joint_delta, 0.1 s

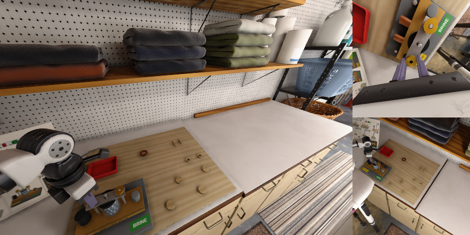R joints -99 110 69 132 61 91 -167, 523 142 157, 0 0 -100, -77 -64 0, 27. Torso joints 675. Base. Camera 253 -35 556, 79 -33 -51, -39 -92 0

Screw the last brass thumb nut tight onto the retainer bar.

R501499505501504497499486 B500500500
